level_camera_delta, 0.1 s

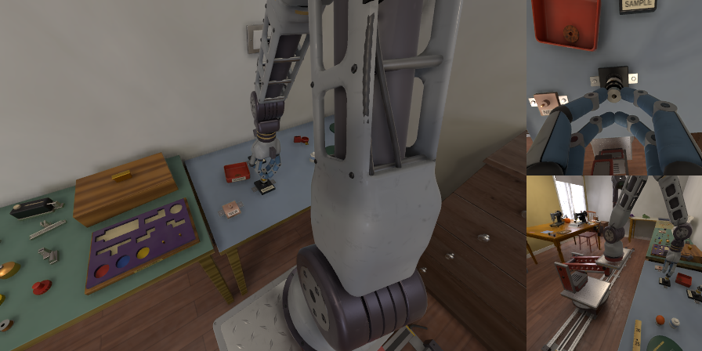R 9 457 475, 0 100 1, 90 0 44, 14, tips 19 -15 146, 18 15 147, -18 6 144, -18 -6 143. Base. Head -31 45. Camera 549, 0 71 71, 100 0 0

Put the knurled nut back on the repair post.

R492500498499558500486t500511496i500483493m500493497r500507497 B500500500 E500499
